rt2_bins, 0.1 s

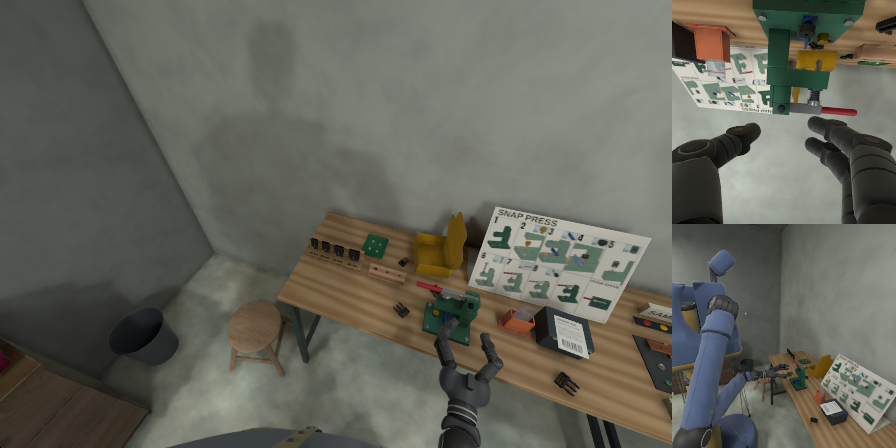R 483 -281 177, 98 -21 0, 21 98 -1, 60, tips 0 -42 176, 15 40 178, -15 40 178. Base. Camera 131 10 878, 70 15 -70, 20 -98 0

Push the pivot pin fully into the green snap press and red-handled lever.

1 128 128 128 128 128 128 154 128 128 128 128 128 128 128 128 128 128 128 128
